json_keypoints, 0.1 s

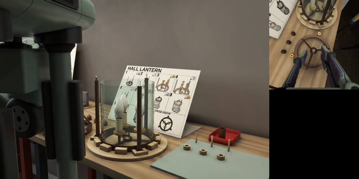R 605 83 160, -16 -42 -89, -96 26 5, 42. Base. Camera -378 -348 367, 98 12 -18, 12 -99 0
{"arm": {"points": [624.7, 133.4, 267.1, 635.0, 74.5, 158.5, 575.1, 90.8, 161.8]}, "base": [0.0, 0.0, 0.000]}

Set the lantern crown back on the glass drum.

{"arm": {"points": [634.1, 155.6, 264.2, 641.9, 88.6, 160.2, 583.8, 110.7, 160.2]}, "base": [-0.2, 0.0, 0.000]}
